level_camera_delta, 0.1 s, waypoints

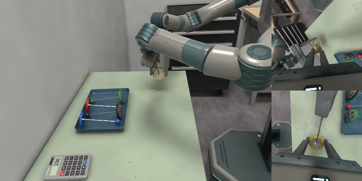R 82 510 997, -4 99 -13, -98 -1 21, 66. L 63 413 902, 14 71 69, -43 67 -60, 20. Camera 609, -4 52 85, 100 7 0

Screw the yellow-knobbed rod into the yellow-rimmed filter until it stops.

R499500500500502501490 L500500500500499499513
